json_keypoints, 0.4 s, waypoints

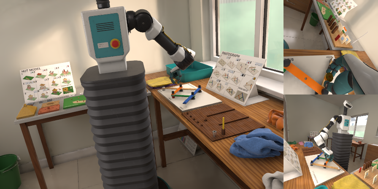R 423 -399 95, 0 0 -100, 49 87 0, 18, tips 16 30 124, 24 63 125, 6 62 125, -10 43 56, -22 42 51. Base. Camera -1265 -127 634, 94 0 -34, -5 -99 -12
{"arm": {"points": [422.8, -399.1, 215.0, 414.1, -415.7, 95.0, 432.6, -382.9, 95.0], "thumb": [16.1, 30.1, 124.0], "index": [23.6, 63.4, 125.1], "middle": [5.8, 62.3, 124.5], "ring": [-10.1, 42.6, 55.9], "little": [-21.9, 42.0, 50.9]}, "base": [0.0, 0.0, 0.000]}

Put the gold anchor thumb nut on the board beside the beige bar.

{"arm": {"points": [422.3, -399.3, 215.2, 417.3, -409.4, 95.2, 428.6, -389.4, 95.2], "thumb": [17.1, 46.1, 119.0], "index": [21.6, 53.4, 122.1], "middle": [5.8, 57.3, 122.5], "ring": [-10.5, 42.2, 56.5], "little": [-21.3, 41.2, 51.1]}, "base": [0.0, 0.0, 0.160]}
